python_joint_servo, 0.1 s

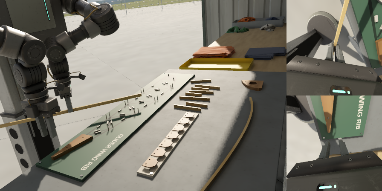R joints 90 40 -124 123 -61 -17 -106, 390 -282 127, 0 0 -100, 100 6 0, 28. L joints 75 -18 -122 115 -72 -24 86, 227 -19 77, 0 0 -100, 68 -73 0, 7. Torso joints 908. Base. Camera 1043 -760 498, -47 81 -36, 88 45 -13
right.servo_j([1.577, 0.703, -2.167, 2.142, -1.057, -0.303, -1.847])
right.gripper.move(0.028)
left.servo_j([1.303, -0.318, -2.122, 2.008, -1.248, -0.422, 1.508])
left.gripper.move(0.007)
torso.move(0.908)
base.move(0.000, 0.000, 0.000)

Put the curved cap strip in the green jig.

right.servo_j([1.574, 0.707, -2.167, 2.129, -1.051, -0.297, -1.864])
left.servo_j([1.304, -0.316, -2.119, 1.997, -1.244, -0.413, 1.493])
left.gripper.move(0.000)
base.move(-0.019, -0.001, 0.057)
